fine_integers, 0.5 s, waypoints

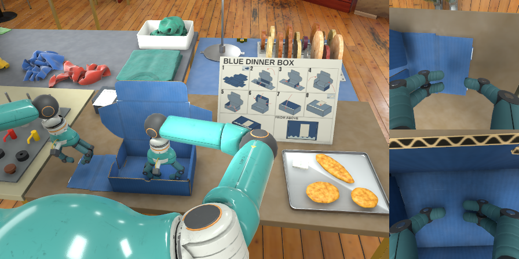R 462 -59 2, 0 1 -100, 0 100 1, 28, tips 0 -23 129, 12 22 130, -12 22 130. L 480 235 52, 0 -14 -99, 2 99 -13, 32, tips 0 25 130, 12 -24 131, -12 -24 131. Base. Camera -206 -256 805, 75 10 -65, 9 -99 -5
46203,-5939,189,14,31366,90,2767,0,-2278,12928,1151,2185,13024,-1152,2212,13035,48039,23518,5214,320,31285,-2122,3235,0,2523,12967,1151,-2436,13077,-1151,-2407,13108,0,0,0

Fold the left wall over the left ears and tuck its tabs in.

46126,-5973,-936,15,31357,162,3027,0,-2208,13191,1152,2461,13293,-1152,2397,13303,48269,25502,715,316,31217,-2318,3215,0,2550,13028,1152,-2397,13126,-1152,-2441,13058,-1,-19,-2
